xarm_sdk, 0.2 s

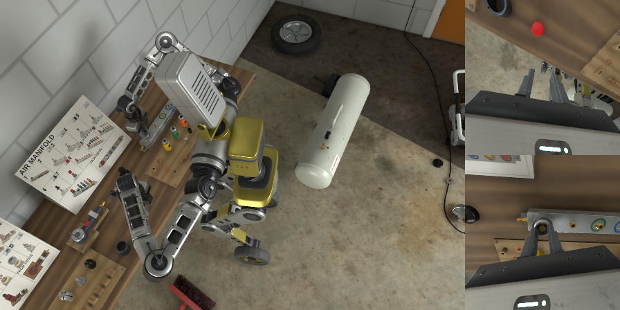R 434 -91 883, 0 0 -100, 0 -100 0, 20. L 271 279 958, 0 0 -100, 0 -100 0, 32. Base. Camera -302 704 2234, 20 -47 -86, -97 -20 -12
right.set_servo_cartesian([434.0, -90.9, 883.2, 179.9, 0.1, 0.0])
right.set_gripper_position(158)
left.set_servo_cartesian([270.8, 279.0, 957.6, -179.9, -0.1, 0.1])
left.set_gripper_position(247)
base.move(0.0, 0.0, 0.0)

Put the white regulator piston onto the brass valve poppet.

right.set_servo_cartesian([437.0, -93.7, 886.9, 179.9, 0.1, -0.5])
right.set_gripper_position(212)
base.move(-0.1, 0.0, 0.0)
